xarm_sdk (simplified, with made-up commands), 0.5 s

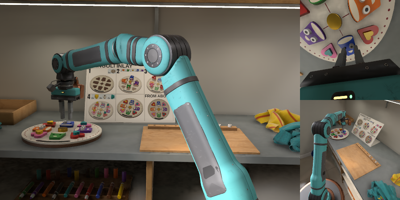R 349 812 60, 0 0 -100, -18 98 0, 24. Camera -779 -64 404, 90 39 -19, 40 -92 2
arm.set_servo_cartesian([348.8, 811.7, 59.9, -179.9, -0.1, -169.9])
arm.set_gripper_position(182)

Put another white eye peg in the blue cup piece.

arm.set_servo_cartesian([407.7, 684.9, 66.2, -179.9, -0.1, -169.8])
